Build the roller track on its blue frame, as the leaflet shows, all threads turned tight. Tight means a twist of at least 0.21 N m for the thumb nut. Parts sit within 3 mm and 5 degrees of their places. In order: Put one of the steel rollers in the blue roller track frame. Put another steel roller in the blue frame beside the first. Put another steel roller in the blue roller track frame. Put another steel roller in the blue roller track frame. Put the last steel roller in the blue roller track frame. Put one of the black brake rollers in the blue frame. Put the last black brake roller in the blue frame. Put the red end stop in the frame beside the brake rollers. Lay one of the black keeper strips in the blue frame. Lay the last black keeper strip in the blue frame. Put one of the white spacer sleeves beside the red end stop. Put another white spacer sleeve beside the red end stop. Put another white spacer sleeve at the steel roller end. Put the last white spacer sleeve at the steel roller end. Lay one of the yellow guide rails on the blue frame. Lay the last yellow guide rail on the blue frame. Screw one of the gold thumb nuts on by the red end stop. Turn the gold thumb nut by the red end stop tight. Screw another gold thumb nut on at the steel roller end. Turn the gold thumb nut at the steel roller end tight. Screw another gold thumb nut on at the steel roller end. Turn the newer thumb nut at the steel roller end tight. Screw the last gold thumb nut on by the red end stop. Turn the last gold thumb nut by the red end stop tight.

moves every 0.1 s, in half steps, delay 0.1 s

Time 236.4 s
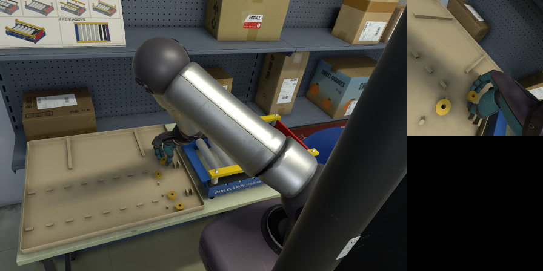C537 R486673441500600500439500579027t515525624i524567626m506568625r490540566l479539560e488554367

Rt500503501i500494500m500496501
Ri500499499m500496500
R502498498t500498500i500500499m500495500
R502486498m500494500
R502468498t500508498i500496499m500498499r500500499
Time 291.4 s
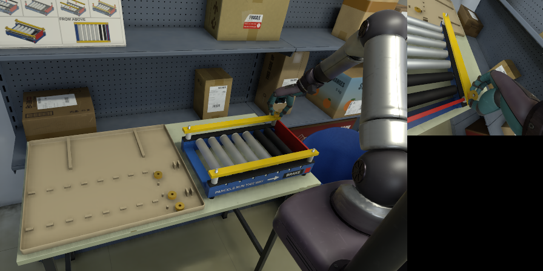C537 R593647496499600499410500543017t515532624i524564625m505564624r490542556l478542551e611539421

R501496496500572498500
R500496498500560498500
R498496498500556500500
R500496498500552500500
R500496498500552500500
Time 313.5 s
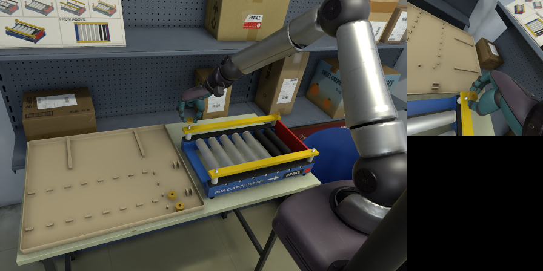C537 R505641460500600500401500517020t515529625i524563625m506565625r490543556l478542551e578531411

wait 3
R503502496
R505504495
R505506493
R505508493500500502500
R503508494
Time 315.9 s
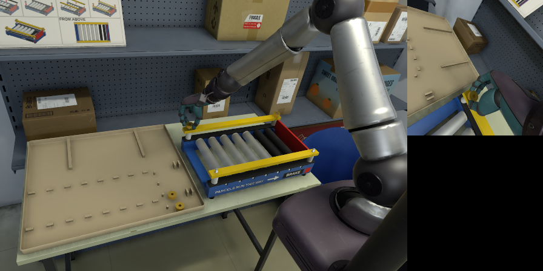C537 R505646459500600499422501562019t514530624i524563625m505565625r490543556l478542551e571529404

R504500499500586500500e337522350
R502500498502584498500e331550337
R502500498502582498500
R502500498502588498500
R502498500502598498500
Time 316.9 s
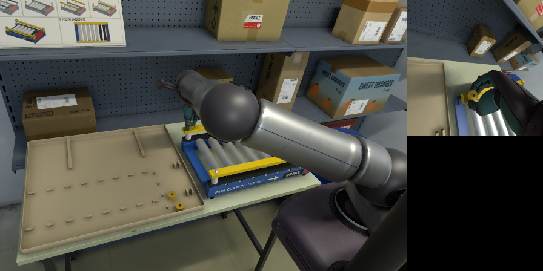C537 R505646459499600498539503592019t515530624i524564625m505564624r490543556l478542551e518564352

R502498498503650496500
R504498499501650496500
R504498499501650496500i498491497
R505498497499640496500e542538666
R507498497499602496500
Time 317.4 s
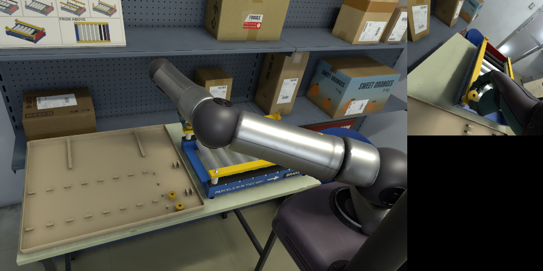C537 R505646460498600500598501520019t514530624i524564625m505565625r490543556l478542551e516582369

R507496497498560498500
hold
hold
hold
hold
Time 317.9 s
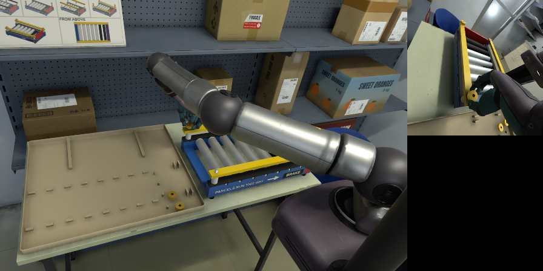C537 R505646459500600500599500485019t515530624i524564625m505564624r490543556l478542551e520585384

R502498498t501510497i498494498m501497499
R500496500500492500500t500503500i499498500m500499500
R500498498500456500500t500499500i500501500m500501500
R500498498500416500500t500497500i500503500m499503500
R501498496500384500500t500494500i500506500m500505500e463482359
R503496496500366500500t500493500i500506500m501507500r500499504l500499501
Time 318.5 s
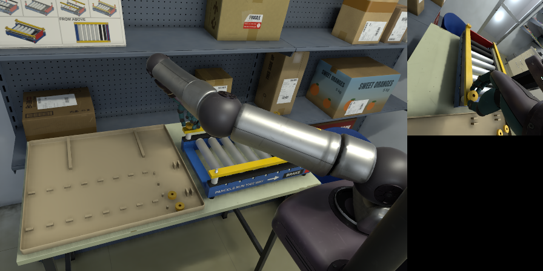C537 R505646460499600500600501501023t515528624i524566626m505566625r490543556l478542551e519584379

R505494497502358498500t500496500i500505500m501505500l501498505
R507494497502354498500i500502500m501502500r500498507l501497505e497434372
R507496497504354499500l501499506
R507496497504354499500i500499500r500501503
R509498497504362501500r500500502l500500503
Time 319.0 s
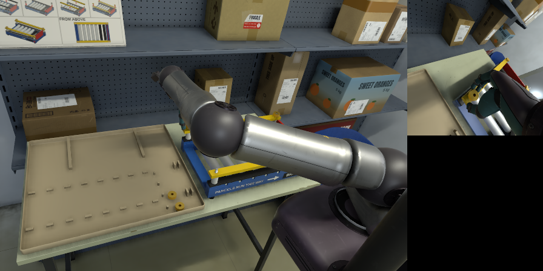C537 R505646459499600498561502579035t515522624i524572626m506572625r490541563l479539556e515574353

R509500497504368501500r500500502
R509498497504382501500
R505494497506396501500l500500501e636334644
R500490498506410503500
R498488498504418503500r500499501e660400660
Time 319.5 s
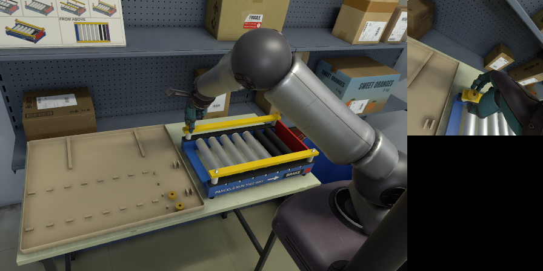C537 R506647459501600497481503598034t515522624i524571626m506572625r490541565l478539559e531541366

R500488500504420503500e666432659
R500486502504420503500e664460648
R501486504503418505500e650484632
R501488504501412504500e636504618
R499490504499394504500
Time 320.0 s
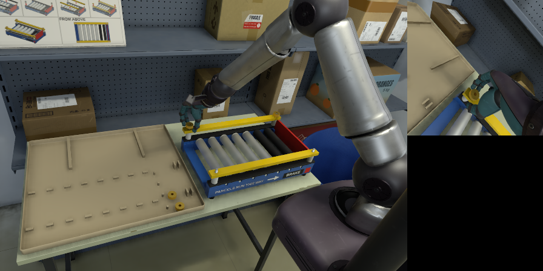C537 R506647459501600499433502574034t515522624i524571626m506572625r490540566l478539559e560527394

R499492504499376504500
R503494505499364504500
R506496503499358504500
R508498503500356502500
R508500501500354500500e482600568
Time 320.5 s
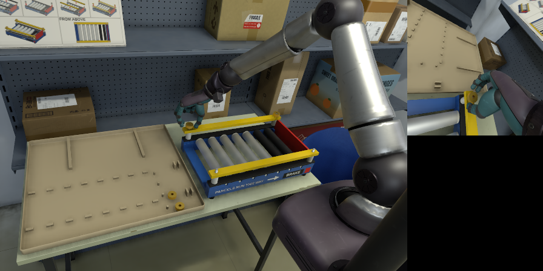C537 R505646459500600500400500505034t515522624i524571626m506572625r490540566l478539559e577535413

R508502501498354500500e457610556
R510502501498362498500t500505500i499494500m500496500
R508502501498382498500
R508502499498408498500t500505500i500494500m500496500
R506500499498440498500t500504500i500494500m500496500
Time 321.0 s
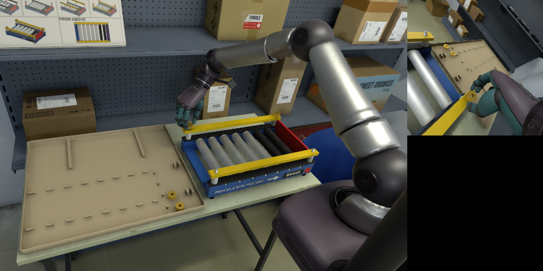C537 R505646460499600501436500423027t515526624i524567626m506569625r490540566l478539559e571553424

R506500499498484498500t500504500i500499500m500496500
R504500499498544500500t500504500m500496500
R504500499500596500500t500499500m500495500
R505498497500630500500t500504499i500495499m500499500
R505498497500646500500t502510497i499492498m500497498r500501498l501500498e556388454
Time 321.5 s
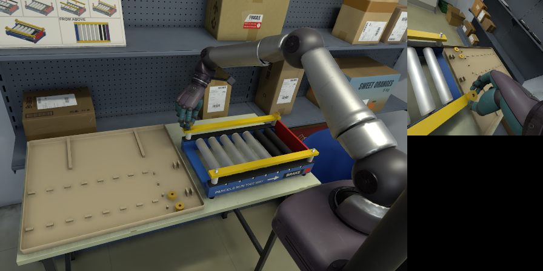C537 R505646460500600500440500420022t515528625i524566626m506565626r490540566l478539559e570555424

R507498497498652500500t502516495i499490497m500495497r500500497
R507498497498654502500t503517496i499492498l501501497
R507498495500654502500r500500497
R505498495500650500500t505516495r500500497l501500498
R505498495500634500500t505515496r500500497l500500498
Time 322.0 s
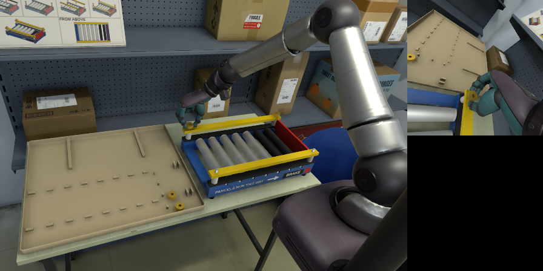C537 R505646460500600499400500494020t513528624i524563625m507564625r490540564l479540557e578535414

R503498494500618500500r500500497l500500498
R503500494500604500500
R503500494500594500500t505515496m499494498r500501497l500501498e350496366
R501500494502586500500e335520348
R501500494502582498500t505514496i498491497r500501498l500501498e329548335
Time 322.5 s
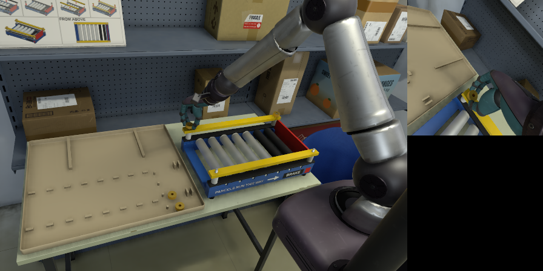C537 R506646459500600498433501574020t514530624i525564626m506565625r490540559l479540554e561527396

R499500496502582498500
R499498496502588498500i498490497r500501498l500501498e330622316
R497496495502594498500
R497496495502604498500
R494496497502618498500i498489497r499502499
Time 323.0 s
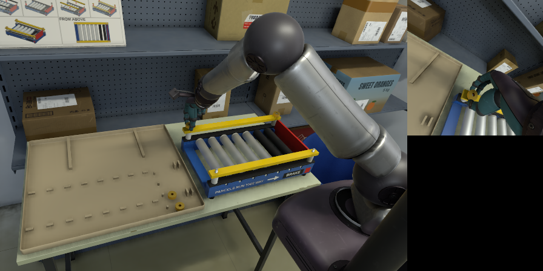C537 R506646459500600498482502598019t516530624i524565626m506563624r490542556l478542551e530542365

R494496497502630498500
R494496497503642496500
R494496497503650496500
R496498499503654496500e491604602
R498498500503654496500
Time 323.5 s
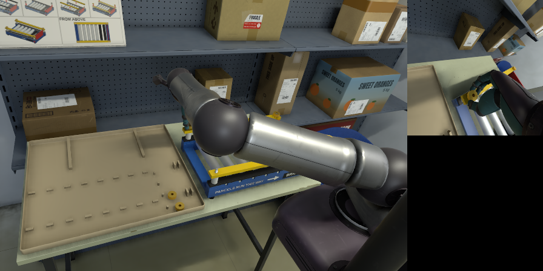C537 R505646459499600498561503579020t515530624i524564626m506564625r490543556l478542551e515574353

R500498500501654496500
R500498500501644496500
R502496500499604496500
R502496500498560498500
hold
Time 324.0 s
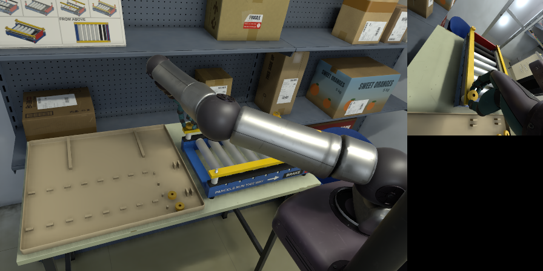C537 R505646459499600500600501502020t514530624i524565626m506565625r490543556l478542551e519584380

R502496498500510500500
hold
hold
hold
Rt503510497i499493498m500496498
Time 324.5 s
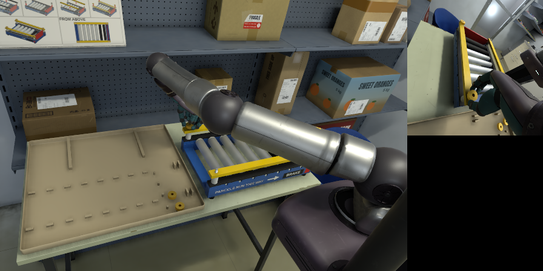C537 R505646459500600500599500484020t515530624i524565626m506564625r490543556l478542551e521585385

R502498500500490500500t501503500i500498500m500499500
R502498500500456502500t500499500i500501500m500501500e480500444
R502498500502416502500t500497500i500503500m500504500
R503498496502384502500t500495500i500506500m500506500
R503496496502366500500t500494500i499506499m500507500r500499502l500499501e467476343
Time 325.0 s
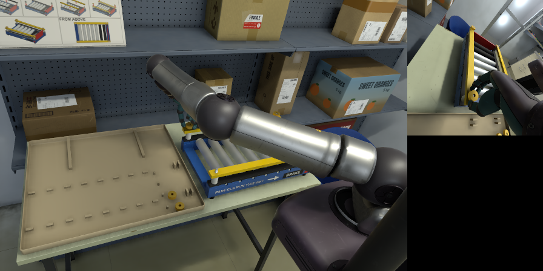C537 R505646460499600499600501508025t515528624i524567626m506567625r490543556l478542551e519584379

R505496495502358498500m501506500r500498506l501498505
R505494495502354498500i500501500m501502500r500498504l500498504
R507496495504354499500m501499500r500498507l501498506
R507496495504354499500i500499500m500498500e528374448
R507498497504362499500r500499505l501500504
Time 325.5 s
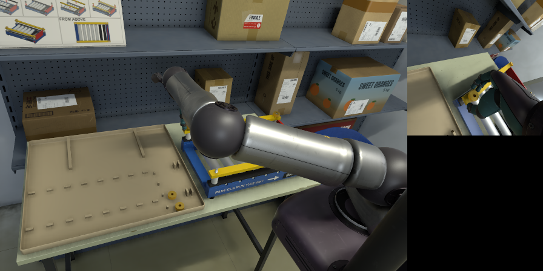C537 R505646459498600498553503585035t514522624i524572626m507572625r490540562l478539556e515575353

R509500497504368499500l500500502
R507500497504382501500
R505496497506398503500
R501490496506410503500e654358659
R498488498506418503500e662394660
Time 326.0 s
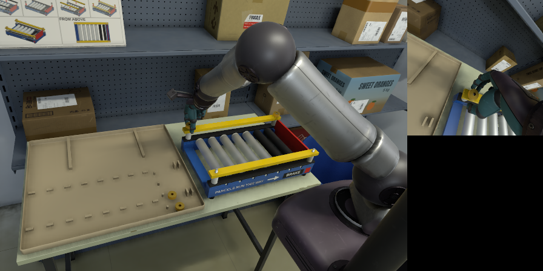C537 R506648459501600497481503598034t514522624i524571625m506571625r490540566l478539559e530542365

R498486500504420503500e666428659
R498486502504420503500e663458650
R500486502502418502500e650482632
R499488504501412504500e636504618
R499490504499394504500e621524611
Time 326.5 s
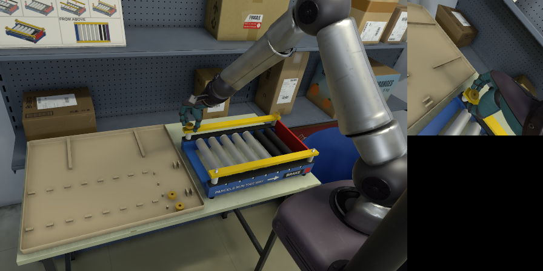C537 R506647459501600499429501571034t514522624i524571625m506571625r490540566l478539559e559528394

R501492504499376504500e598544604
R503494505499362504500e569560595
R506496503499358504500
R506498501500356502500
R508500501500354500500
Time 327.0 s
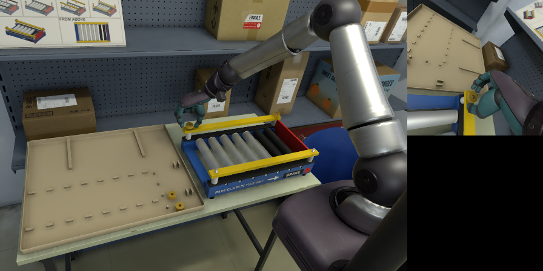C537 R505646459500600500400500496034t514522624i524571625m506571625r490540566l478539559e576534413

R508502501498354500500
R508502501498362500500t501505500i500496500m500496500
R508502501498382498500
R506500499498408498500i500496500m500496500
R506500499498442498500t500504500i500496500m500496500
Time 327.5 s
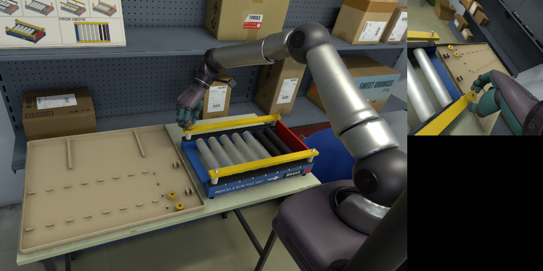C537 R505646460499600501441500419027t515526624i524568625m506568625r490540566l478539559e571553424

R504500499498484498500t500504500i500495500m500496500
R504500499498544500500t500504500i501500500m500495500e520466491
R504500499500594500500t500501500i500499500m500499500
R506498499500630500500t501507498i499497499m500498499r500501499l501500499
R507498497500646500500t502512496i499493498m500496498r500500497l501500497
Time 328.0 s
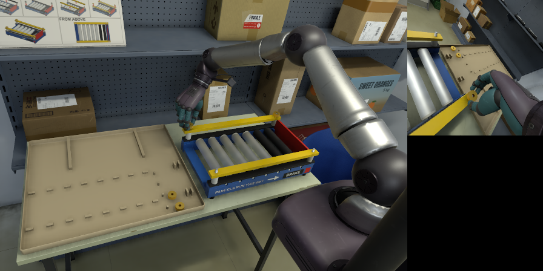C537 R505646460500600500440500420022t515528625i524567626m506564626r490540566l478539559e570555424

R507498495498652500500t502514496i499493498m500495498
R505498495498654500500t503514496i499493498m500494498r500500497
R505496495500656500500r500500497l501501497
R505496495500650500500
R505498495500634500500t505514496r500500497
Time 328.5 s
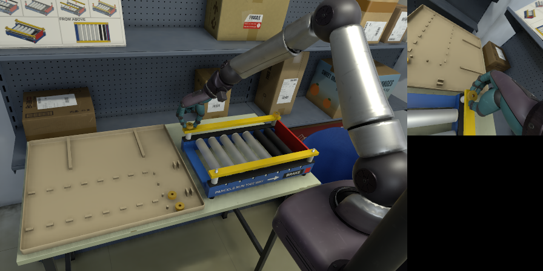C537 R505646460500600499400500504019t513530624i524564625m506563625r490540562l479539556e577535414

R503498494500618500500r500501497l500500498
R503498494502604500500
R501498492502594500500
R501500494502586500500r500501498l500501499e342518353
R499498494502580500500
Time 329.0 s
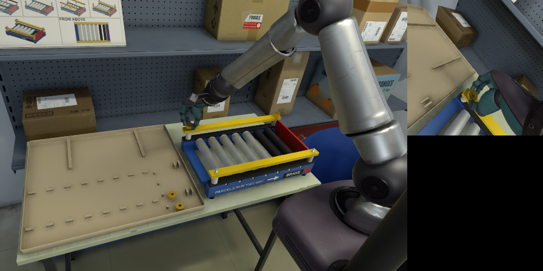C537 R506647459500600499437501578019t514531624i524565625m506564625r490541558l479540553e561527395

R499498496502580500500e335578333
R499498496502586500500i499492498r500501499l500501499
R499498496502592498500
R497496495502600498500
R494494497502612498500r499501499
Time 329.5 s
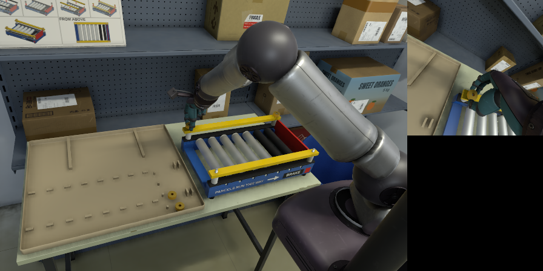C537 R506647459500600498487502599019t516531624i524566625m506563625r490542557l478542551e530541365

R494494497502626498500
R494496499502638498500
R494496499503648496500
R496496499503652496500
R498496500503654496500
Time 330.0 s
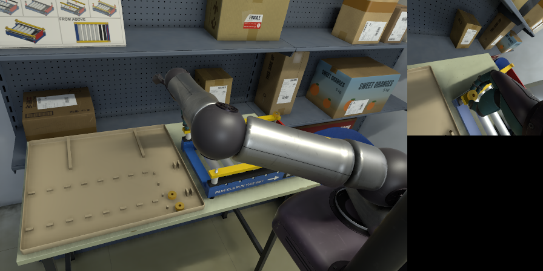C537 R505646459498600498566503575019t514530624i524565625m506564625r490543556l478542551e515575352

R500498502503654496500e524556665
R500496502501650496500t506513496
R502496502501614496500
hold
hold
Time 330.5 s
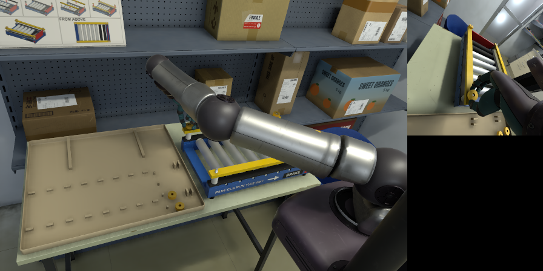C537 R505646459500600500600500493019t514531623i524566625m506565625r489543556l478542551e519585380

hold
R504496501
hold
R502498498500500500500t506512497m499493497
hold
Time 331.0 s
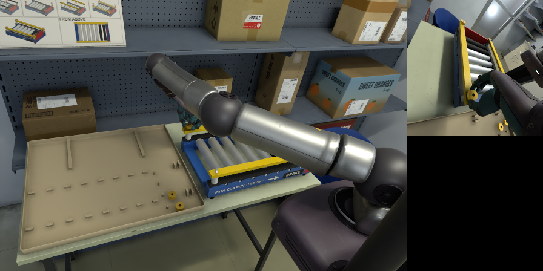C537 R505646459500600500599500485019t515531624i524566625m506564625r489543556l478542551e521586384

hold
hold
R504496503t503511497m500496498
R503496505500492502500t501505499i499496499m500498499
R503496505500458502500t500499500i500501500m500501500
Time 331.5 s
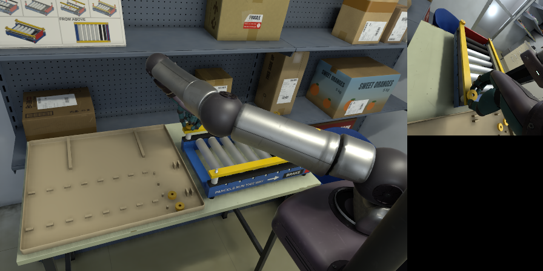C537 R505646459500600499599500485019t516530624i524566625m505563625r489543556l478542551e521586384

R504496503502418502500t500497500i500503500m500503500
R502496498502384500500t501496500i500505500m500504500e461480355
R503496496502366500500t500494500i500505500m500506500r500498502l500499501
R505496497502356498500i500503500m501505500r500498506l500499503e480462349
R507496497502354498500m501504500r500500505
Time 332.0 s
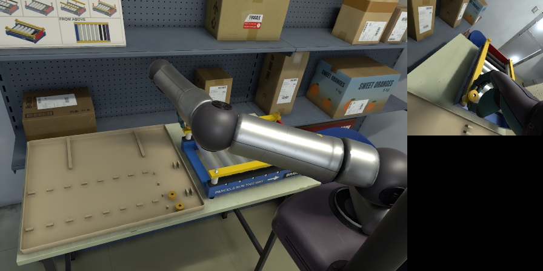C537 R505646460498600499591502542030t516525624i524571625m505569625r490541557l478541552e516583367

R507496495504352499500m501501500r500500503l501499506
R507496495504354499500t499499500r500500502l501499503
R507498495504360499500r500500502l500500503
R509500495504368499500r500501503l500500502
R509500495504382501500r500500502
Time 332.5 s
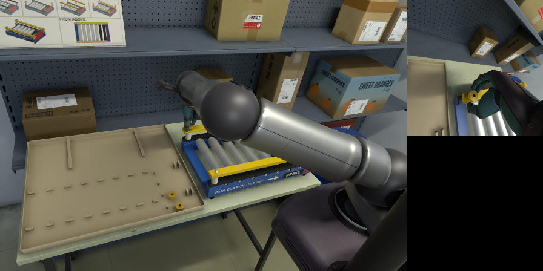C537 R505647459499600497518503598034t515523624i524572625m506571625r490541563l478540557e518564352

R505496497506398501500r500500502e636328644
R501492496506410503500l501500501e650362656
R498488498506416503500r500499501e660398660
R500488500504418503500r500499501l501499501e668428661
R500486502504420503500e663458650
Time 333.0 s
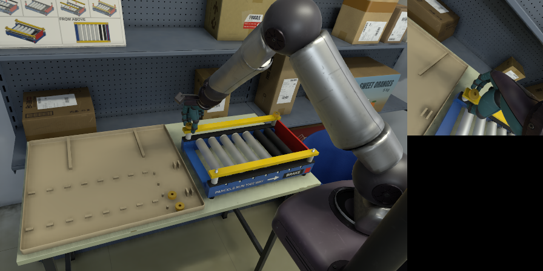C537 R506648459501600498455502589034t515523624i524572625m506571625r490541565l479540559e542533378

R500486502502420502500e650482632
R500488502501412504500e636504618
R500490502501394504500e623526612
R501492504499376504500e600544604
R503494505499364504500e570560596
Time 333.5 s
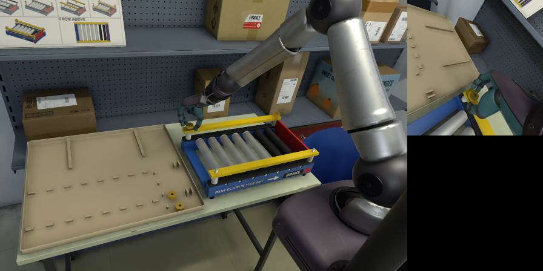C537 R506647459501600500413501549034t515523624i524572625m506571625r490540566l479539560e569528402

R506496503500358502500
R508500501500356502500
R508502501498354500500
R508504501498354500500
R508502501498362498500t500504500i500495500m500496500
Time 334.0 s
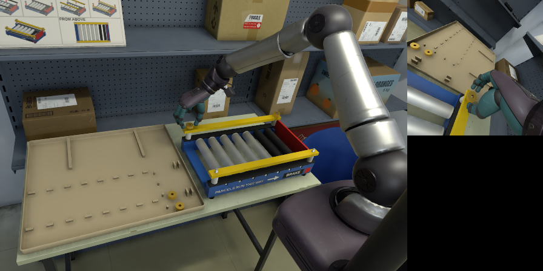C537 R505646460499600501409500458034t515523624i524572625m506571625r490540566l479539560e577541418

R508502499498382498500
R506502499498408498500i500495500m500496500
R507502497498440498500t500503500i500495500m500496500
R504500499498484500500t500503500i499500500m500496500
R504500499500544500500t500503500i500501500m500501500e520464491
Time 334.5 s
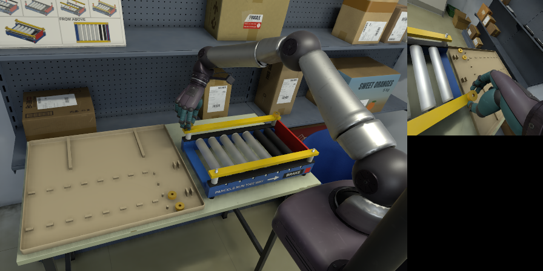C537 R505646460499600500453500412025t515527624i524567626m506567625r490540566l479539560e568559425

R504498499500596500500t500503500m500501500
R505498497500630500500t500499500i500498500m500499500
R507498497498646500500t501505499i499495499m500495499r500500499l500500499
R507498497498652500500t501510497i499492498m500493498r500500497l500500497
R507498497498654500500t502514496i499493498m500493498l501500497
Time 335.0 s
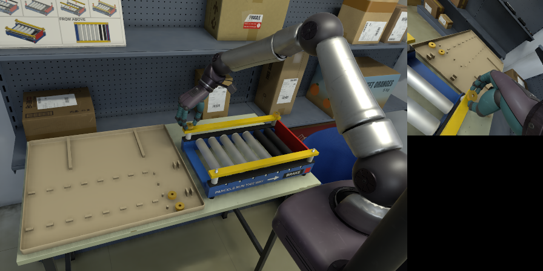C537 R505646460500600500410500456022t514528624i524565625m506565625r490540565l479539559e575546421

R507498495500654500500m500495498r500500497e493412424
R505498495500648500500i499493498m499495498r500500497l501501497
R505498495500632500500
R505498495500616500500r500500497
R503500494502604500500r500501497l500500498
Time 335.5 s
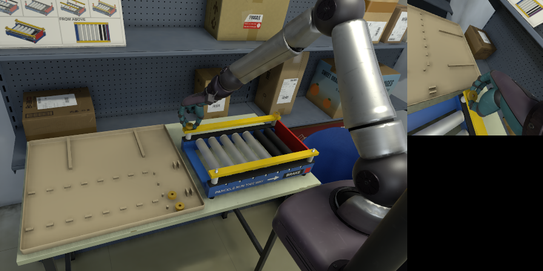C537 R506646460500600499412501548019t514530624i524565625m506564625r490540561l479540555e574530408

R503500494502594500500e356494369
R501500494502586500500m500494498r500501497l500500498e339518350
R501500496502580500500e331546337
R501500496500580498500e330578329
R501498496500586498500r500501499l500501499
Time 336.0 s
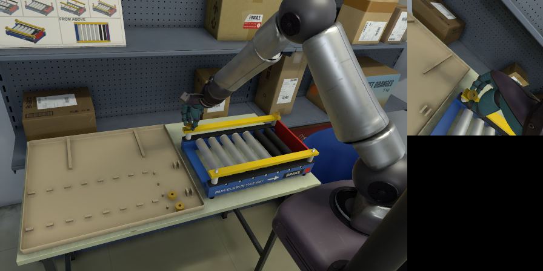C537 R506647459499600499455501589019t514531623i524565625m506564625r490541557l479540552e549529385

R498498498500592498500
R496496497502600498500
R496494497503612496500i498491498r499501499l500501499
R494494497503626496500
R494496497503638496500
